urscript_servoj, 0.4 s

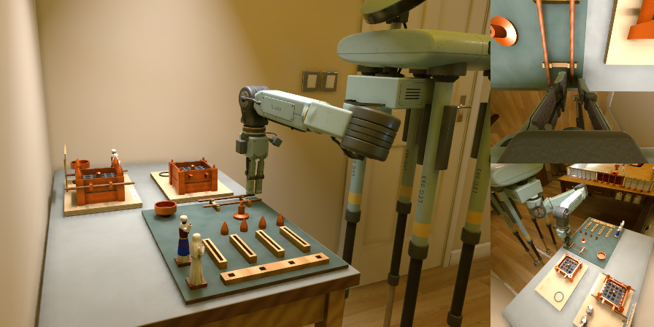R joints -54 100 74 135 72 94 98, 541 -85 51, 0 0 -100, -2 -100 0, 19. Torso joints 591. Base. Camera 1008 834 383, -42 -87 -25, -90 43 3
servoj([-0.9419, 1.7409, 1.2948, 2.3481, 1.2557, 1.6466, 1.7167])
rq_move(215)
set_torso([0.591])
set_base([0.000, 0.000, 0.0000])

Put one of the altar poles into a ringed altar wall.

servoj([-0.9456, 1.7255, 1.3293, 2.3608, 1.2907, 1.6306, 1.7151])
